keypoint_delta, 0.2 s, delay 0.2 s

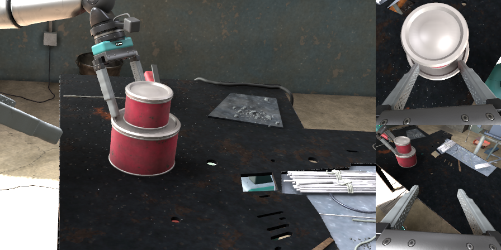R -145 260 536, 58 55 60, 73 -2 -68, 80. L -62 445 1030, 39 86 -33, -64 0 -77, 80. Camera 551, 5 42 91, 99 -13 0

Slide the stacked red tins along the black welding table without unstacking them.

R501500501500500499499500499 L518509551501500499501500510
